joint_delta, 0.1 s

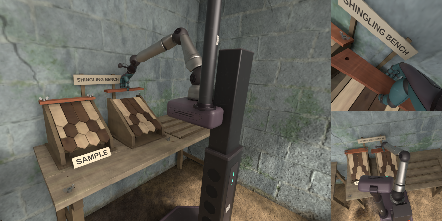R joints 22 48 43 80 -60 34 42, 704 54 1115, 0 0 -100, 100 1 0, 52, tips 14 14 124, 21 81 125, 4 81 125, -12 82 121, -28 76 109. Torso joints 816. Base. Camera -386 706 1264, 68 -69 -25, -71 -71 4

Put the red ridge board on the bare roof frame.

R511556516416520521417485t502536491i499479496m500488497r500495500l500500500 B500500500
